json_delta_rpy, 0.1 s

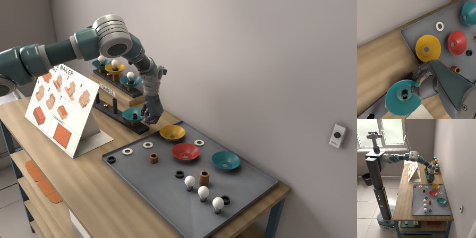R 209 -669 75, 50 38 -78, -63 -46 -62, 17, tips 15 30 124, 23 62 125, 6 62 125, -10 40 61, -22 40 56. Base. Camera -910 -245 787, 76 -39 -52, -44 -90 3

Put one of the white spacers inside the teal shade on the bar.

{"arm": {"position": {"x": -4.1, "y": -3.5, "z": 10.6}, "grip": 0.17, "ring": {"ring_x": 0.0, "ring_y": 0.5, "ring_z": 1.4}}}
